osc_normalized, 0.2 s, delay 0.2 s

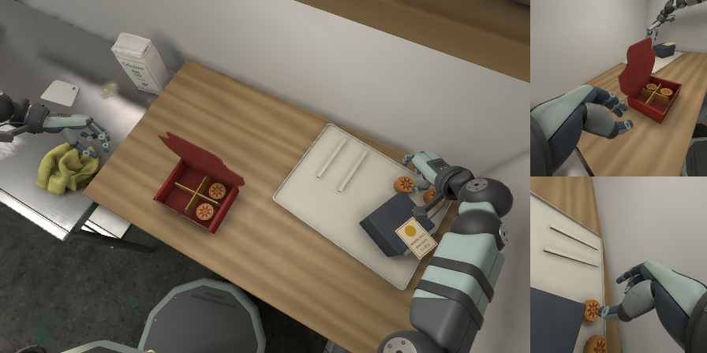R 622 -494 909, 10 -6 -99, 90 44 6, 34, tips 12 8 104, 13 71 105, 5 37 62, -8 34 55. L 509 235 946, -41 -49 -77, -76 64 0, 15, tips 12 -25 104, 20 -53 105, 5 -53 106, -8 -34 55. Base. Camera 327 -224 1522, 33 10 -94, 23 -97 -2

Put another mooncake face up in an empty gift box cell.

[0.005, -0.010, -0.018, -0.016, 0.004, 0.008, 0.15, 0.000, 0.000, 0.000, 0.000, 0.000, 0.000, 0.000, 0.000, 0.000, 0.000, 0.000, 0.000, 0.003, -0.004, 0.000, 0.000, 0.000, 0.000, 0.62, 0.000, 0.000, 0.000, 0.000, 0.000, 0.000, 0.000, 0.000, 0.000, 0.000, 0.000, 0.000, 0.000, 0.000, 0.000]
